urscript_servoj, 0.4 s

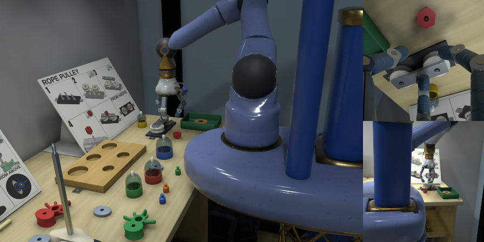R joints -93 -57 -112 113 -64 60 -21, 402 -259 81, 1 -1 -100, 83 55 0, 47, tips 0 -31 146, 27 16 146, -27 16 146. Torso joints 588. Base. Camera -30 780 494, 32 -87 -36, -94 -33 -3
servoj([-1.6300, -0.9927, -1.9537, 1.9672, -1.1242, 1.0395, -0.3628])
rq_move(172)
set_thumb([0.000, -0.031, 0.146])
set_index([0.027, 0.016, 0.146])
set_middle([-0.027, 0.016, 0.146])
set_torso([0.588])
set_base([0.000, 0.000, 0.0000])

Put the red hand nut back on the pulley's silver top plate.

servoj([-1.5464, -0.9889, -1.9106, 2.1039, -1.1784, 1.0227, -0.5694])
set_thumb([0.000, -0.032, 0.147])
